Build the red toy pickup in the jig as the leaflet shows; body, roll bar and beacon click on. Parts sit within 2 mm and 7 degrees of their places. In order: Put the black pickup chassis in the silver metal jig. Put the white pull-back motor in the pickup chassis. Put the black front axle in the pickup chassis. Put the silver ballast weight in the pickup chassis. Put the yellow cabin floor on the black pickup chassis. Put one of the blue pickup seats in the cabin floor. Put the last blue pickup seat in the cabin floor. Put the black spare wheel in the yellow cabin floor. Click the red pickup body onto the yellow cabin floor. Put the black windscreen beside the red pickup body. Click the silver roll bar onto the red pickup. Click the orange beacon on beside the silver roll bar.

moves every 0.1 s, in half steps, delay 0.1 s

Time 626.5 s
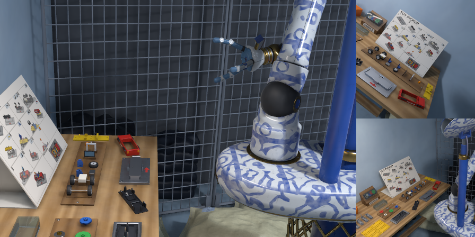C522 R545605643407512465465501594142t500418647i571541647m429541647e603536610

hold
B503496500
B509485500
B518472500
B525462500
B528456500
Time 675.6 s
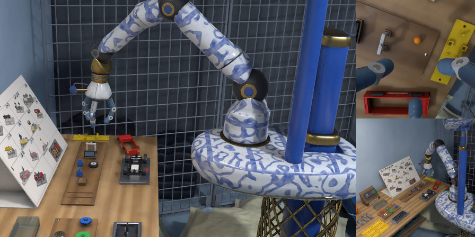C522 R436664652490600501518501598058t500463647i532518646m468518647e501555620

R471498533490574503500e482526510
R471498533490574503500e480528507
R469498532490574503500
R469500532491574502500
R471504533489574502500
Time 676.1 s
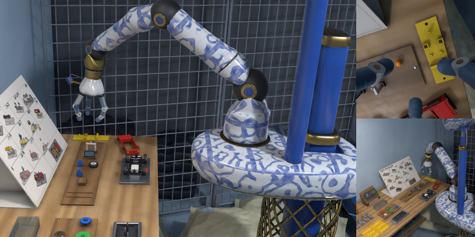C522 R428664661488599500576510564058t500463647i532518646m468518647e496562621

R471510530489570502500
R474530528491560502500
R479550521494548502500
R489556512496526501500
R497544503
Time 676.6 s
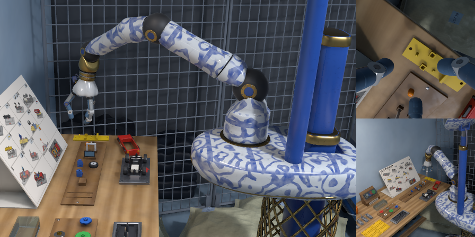C522 R421670668486599499598514510058t500463647i532518646m468518647e490574624

R500524500501500502500
hold
hold
R500500500
R502510499
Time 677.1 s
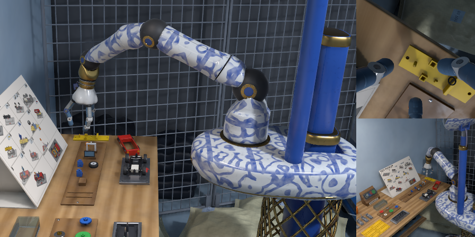C522 R421676669485599499599515507058t500463647i532518646m468518647e488578625

R503520497502500499500
R504524499
R504524499502498499500
R503524500
R500524500
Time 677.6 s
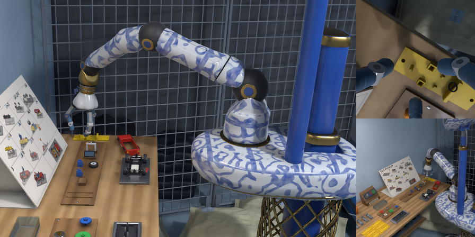C522 R422682668486599500599514508058t500463647i532518646m468518647e487580625

R500522500
R500520500
R500514500
R500510500t500503500i498499500m503499500
Rt500509500i493496500m507496500
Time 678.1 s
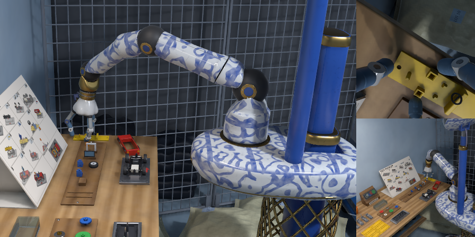C522 R422687668486599500599514508058t500463647i532518646m468518647e486583626

Rt500513500i490494500m510494500
Rt500513500i490495500m510494500
Rt500513500i490495500m511494500
Rt500510500i499500500m502500500
Rt500502498i494498497m507498497
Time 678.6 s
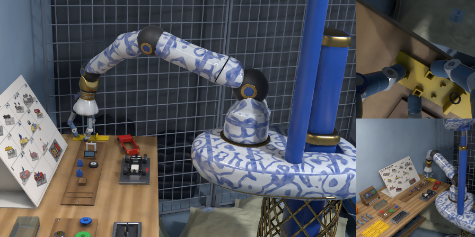C522 R422687668487599500599513508036t500479647i525514648m474513648e486583626

Rt500505496i487494494m514494494
Rt500509494i481490491m519490491
Rt500509495
R500500500i482492493
R500488500i482493493m518493493
R500470500
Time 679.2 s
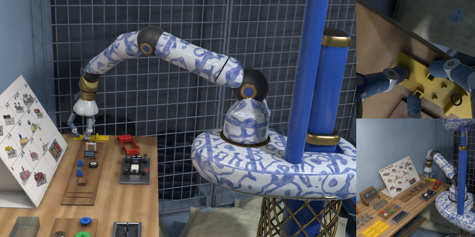C522 R422687668487599500599513508034t500481645i525512646m475512646e486583626

R500446500i482494493
R503426497
R512418487500492500500
R523422472502482499500
R544446441502464496500
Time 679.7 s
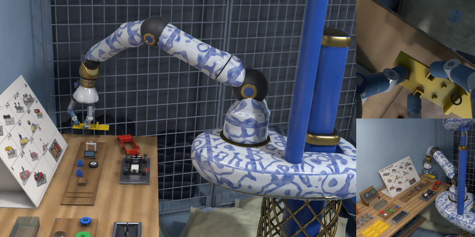C522 R422672667486599500599514510034t500481645i525512646m475512646e490573623

R563474414503448495500
R574492402505440493500
R578498401505438493500
R577500399503438495500
R577500399503438495500t500507497i481494493m519494492
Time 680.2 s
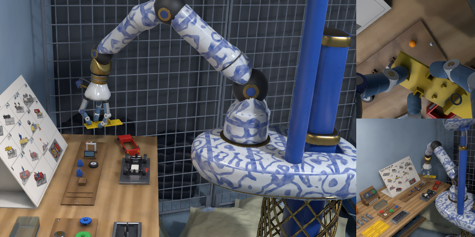C522 R438665647489599498585510552033t500481645i525512646m475512646e501554612

R577502399503438495500
R577502399500438494500
R578502401500438494500
R577502402500438494500
R576506401499438496500
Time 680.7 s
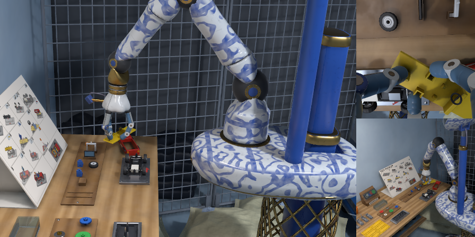C522 R458665620494600496545506589034t500481645i525513646m475512646e514541604

R574512405499440496500
R560524422500452497500
R542534445499466498500
R521538472497482497500
R506534492
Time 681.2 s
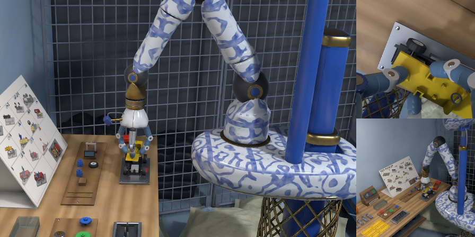C522 R475670598498600495500505600034t500481645i525513646m475512646e519537598

R502522499
Ri480494492m520495492
R500500500
hold
Rt500506497i481495492
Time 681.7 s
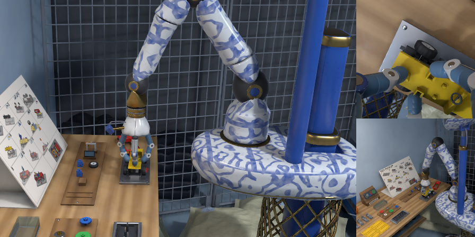C522 R476674597500600494497506600034t500481645i525513646m475513646e516540599

R500500503498498501500
R500500506496498501500
R501502507
R501502507497500500500
R500504503497500500500
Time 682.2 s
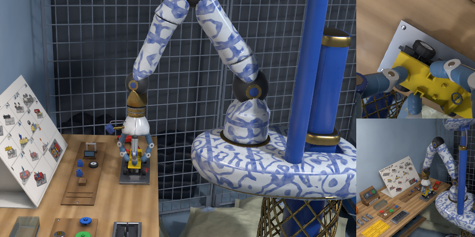C522 R476675598499600492497508600034t500481645i525513646m476513646e515540601

R498504501
R500504500
R500504500t500505498i480495492
R500506500
R498508501
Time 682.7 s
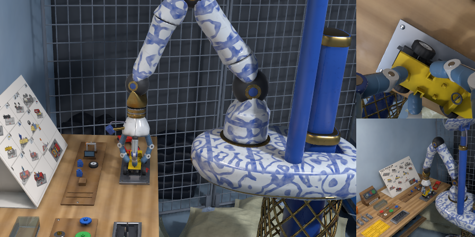C522 R476676598500600491497509600034t500481645i525513646m476513646e514541602

R500508500
R500506500
R500504500i480496492
hold
hold
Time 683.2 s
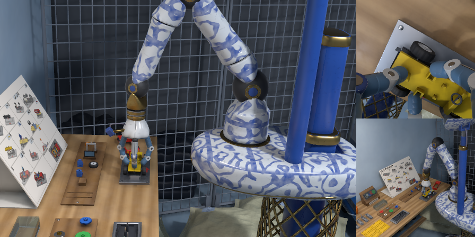C522 R476678599499600491497509600034t500481645i525513646m475513646e513542602

Rt500502499i489498497m510497497
Rt500499500i500499500m501500500
Ri501500500m499500500
Rt500498500i501501500m499501500
Rt500498500i501501500m499501500
Rt500497500i502502500m498502500
Rt500488501i506504500m495504500
Rt500485502i505504500m495504500
Rt500485502i502502500m498502500
Rt500490501i499500500m501500500
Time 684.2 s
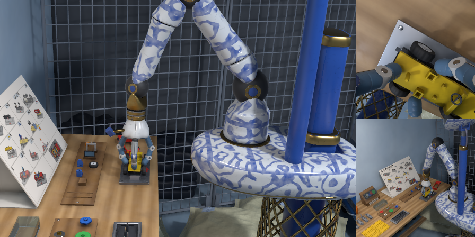C522 R476678599499600491497509600051t500470646i531517646m470517647e513542602

R501488502t500499500
R501470502t500503500
R489450496502504499500i499500500m501500500
R465438493502514499500t500503500
R431444488503526497500t500504500i495498500m505498500e506496479
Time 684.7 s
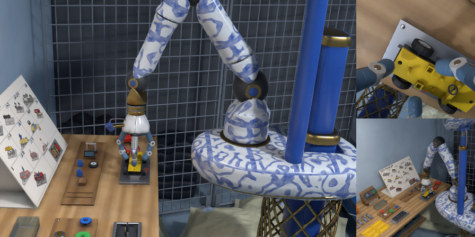C522 R475672598499600491498509600053t500465647i530517646m470517647e517539601

R398468482506538495500t500509500i491495500m510495500e468522469
R377490479509546495500t500512500i490494500m510494500
R370502477509548498500t500512500i490494500m510494500
R381516481507544499500t500502499i497498499m503498499
R398538485506538500500t500506498i492495497m509495497
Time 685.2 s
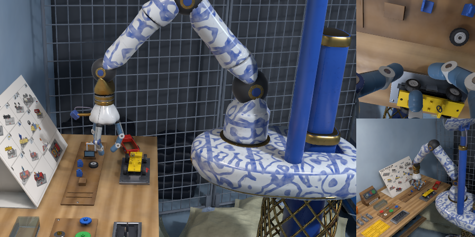C522 R449664594501600497532503595030t500477647i520512647m480511647e508546592

R430552489504528502500t500503500i497498500m502499500
R466554495503514503500t500504499i495498498m505497498
R492540499t500507497i492495496m508495496
R501520502t500499501i501501501m499501501
Rt500502500i497498500m503498500
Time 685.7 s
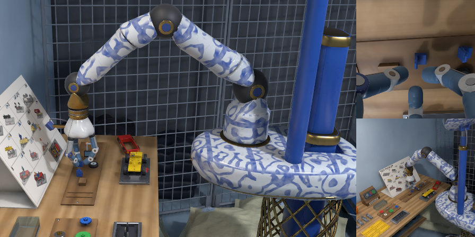C522 R433676592501600500551499586015t500483645i513508644m487507644e496560587

Rt500496502i504503503m495503503
Rt500501500i499500500m501499500
R500504500t500499501i503502501m496502501
R500508500501500502500i502501501
R500514500501502502500m497502501
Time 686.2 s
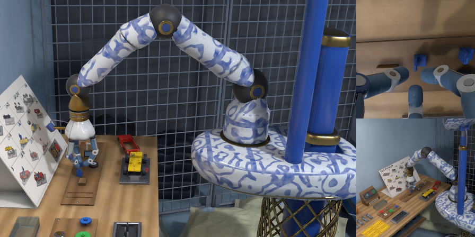C522 R434677592500600500550500586016t500483646i513508645m487507645e496560587

R500518500
R500520500
R500520500
R500516500
R500510500
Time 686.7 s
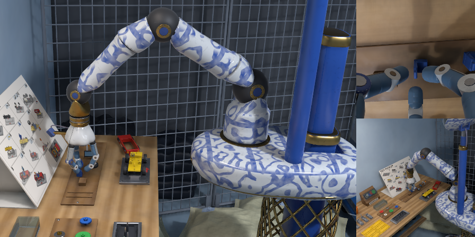C522 R434681592500600501551500586020t500482646i515509646m484509646e494563586

R500506500t500504500i496498500m504498500
hold
Rt500504500i496498500m504498500
Rt500504500i496497500m504497500
Rt500504500i496497500m504498500
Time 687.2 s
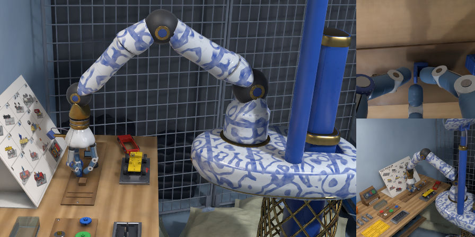C522 R433683592499600501551500586013t500485646i512507646m487508647e494564586

Rt500504500i496497500m504497500
Rt500504500i496498500m504497500
Rt500499500i500500499m505497500
Rt500503499i496498498m504498498
Rt500507496i491494494m508496494
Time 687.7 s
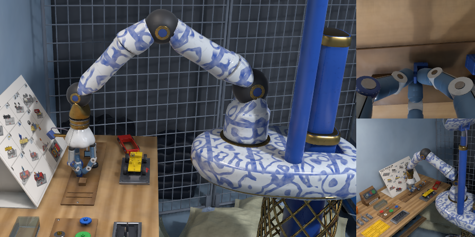C522 R433683592499600501551500586004t500489647i509505647m491505648e494564586

Rt500512494i486492492m511494492
Ri487491491
R500492500i488491492
R500480500
R515464505
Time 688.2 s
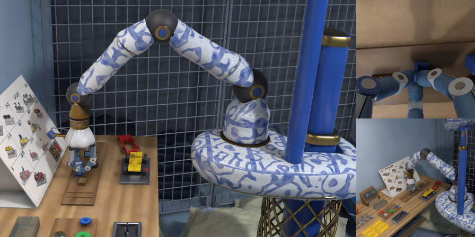C522 R433682592499600501551500586000t500491646i507505646m494503645e494564586

R540450513500498500500i489490492
R569444522500498503500
R593448528500498503500
R607454535500496503500
R611458537
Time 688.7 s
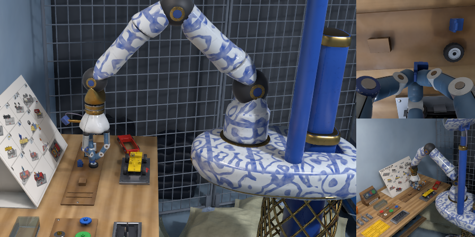C522 R446670596497600500550501587000t500491646i507505646m495503645e506549589

R609466535500496500500
R605478533500496500500
R583498526
R547524515502500499500
R516540507502500499500i489489492m508496495
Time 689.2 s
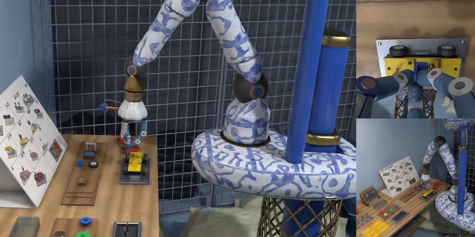C522 R473663605494600500547503588000t500491646i507504646m495503645e524535595

R504540502
R501528502
hold
hold
R500500500
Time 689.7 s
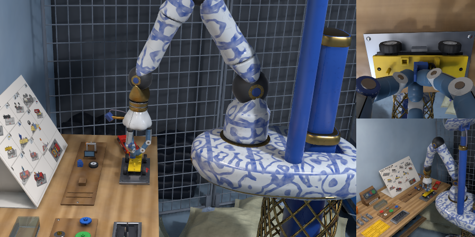C522 R475671605495600500547502588000t500491646i507504646m495503645e519538596

hold
R500500500500498500500t501511494i489488492
R500500500500494500500
R500502500503492500500
R500502500503492500500
R500504500
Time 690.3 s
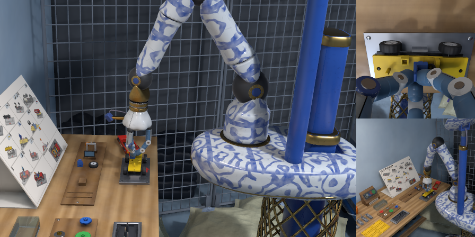C522 R475671605495600501544501590000t500491646i507504646m495503645e519538596

R501504502500498500500t501511494i490488492m507496496
R500504500
R500506500
R500506500
R500506500
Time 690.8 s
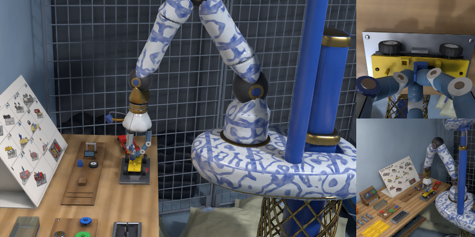C522 R475673605495600501542501591000t500491646i507504646m495503645e518538596

R500506500
R500506500t501511494i490488491m506497496
R500504500
hold
hold
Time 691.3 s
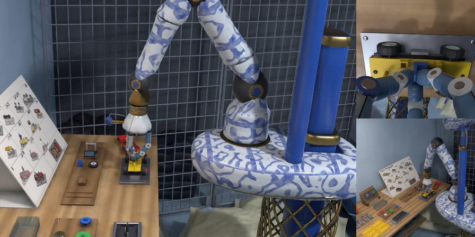C522 R475674605495600501542501591000t500491646i507504646m495503645e517539596

Rt501507496i493492495m504498498
Rt500502499i498498499m501500500
Rt500499500i501500500m499500500
Rt500499500i501501500m499501500
Rt500498500i502501500m498501500
Rt500498500i502501500m497502500
Rt500497500i503501500
hold
Ri502501500m497502501
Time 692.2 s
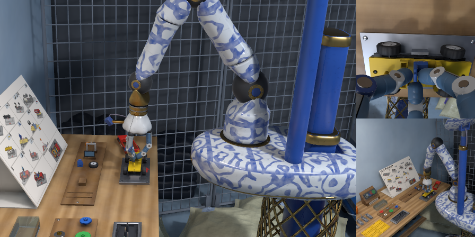C522 R475674605495600501542501591009t500486646i511506646m491505645e516539596

Rt500499500i502501500m497502501
R500494500m497502501
R500476500
R496458501t500496500i503502500m496502500
R477442501
R452444502500502497500m497502500
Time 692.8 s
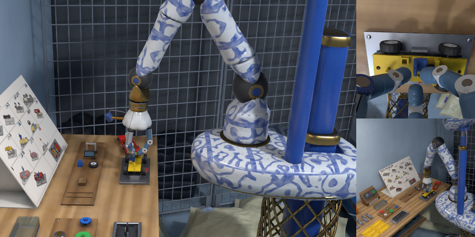C522 R475670605495600501542501591014t500485646i513508646m487507646e520537595

R415472505499504496500e469520500
R386504508499506496500e428546502
R374522510499506496500
R376530509499506498500
R383538508500506500500
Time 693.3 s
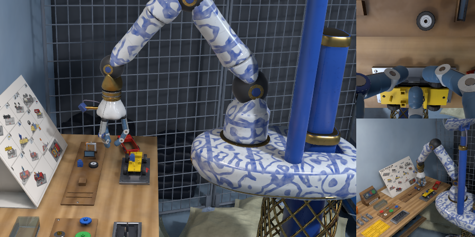C522 R452665607499600501545500589020t500482646i515509646m484509646e510544595

R400544507500506500500
R437546504
R470538502
R490522501
hold
